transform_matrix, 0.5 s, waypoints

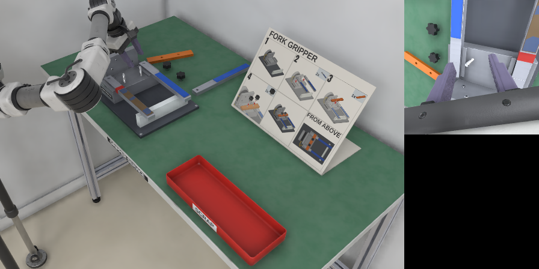R 707 97 152, 36 2 -93, -75 -58 -31, 50. Base. Camera 438 -1140 949, 28 68 -68, 92 -38 0
matrix: 0.548 -0.753 0.365 0.707 -0.813 -0.582 0.020 0.097 0.197 -0.308 -0.931 0.152; gripper: 0.050
base: 0.000 0.000 0.000

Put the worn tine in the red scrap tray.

matrix: 0.295 -0.942 0.158 0.650 -0.879 -0.332 -0.342 0.034 0.375 -0.038 -0.926 0.120
